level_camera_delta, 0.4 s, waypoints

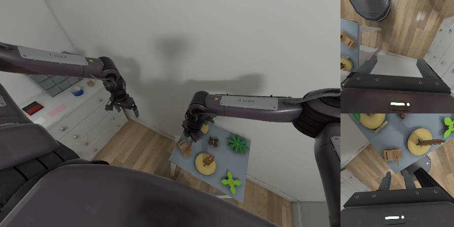R 110 589 270, 0 100 -1, 52 -1 -86, 34. L -246 526 401, 0 100 0, -95 0 32, 110. Base. Camera 844, 0 80 60, 100 0 0

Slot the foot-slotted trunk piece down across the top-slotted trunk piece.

R501574497500496501500 L500500500500500500500 B500500500
